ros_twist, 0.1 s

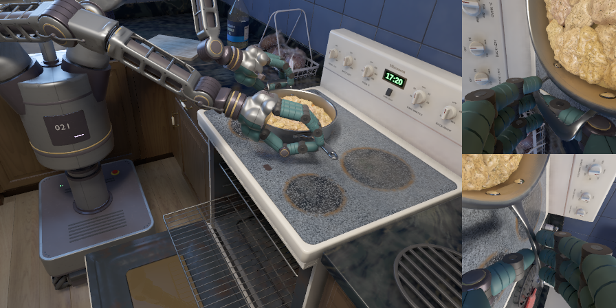R 850 691 714, 58 76 -31, 4 35 94, 7, tips 0 -23 232, 37 7 233, 0 12 235, -37 11 233. L 421 854 698, 7 89 -45, -3 -45 -89, 2, tips 0 13 231, 37 -7 232, 0 -17 234, -37 -4 231. Camera 1508 109 1270, -73 34 -59, 42 91 2

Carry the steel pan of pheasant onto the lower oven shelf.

right_twist: {linear: {x: 0.008, y: 0.020, z: -0.002}, angular: {x: 0.00, y: 0.00, z: 0.00}}
right_gripper: {position: 0.021}
right_thumb: {thumb_x: 0.000, thumb_y: -0.056, thumb_z: 0.000}
right_index: {index_x: 0.000, index_y: 0.091, index_z: 0.010}
right_middle: {middle_x: 0.000, middle_y: 0.087, middle_z: 0.000}
right_ring: {ring_x: 0.000, ring_y: 0.071, ring_z: 0.012}
left_twist: {linear: {x: 0.000, y: 0.000, z: 0.000}, angular: {x: 0.00, y: 0.00, z: 0.00}}
left_gripper: {position: 0.000}
left_thumb: {thumb_x: 0.000, thumb_y: 0.000, thumb_z: 0.000}
left_index: {index_x: 0.000, index_y: 0.000, index_z: 0.000}
left_middle: {middle_x: 0.000, middle_y: 0.000, middle_z: 0.000}
left_ring: {ring_x: 0.000, ring_y: 0.000, ring_z: 0.000}
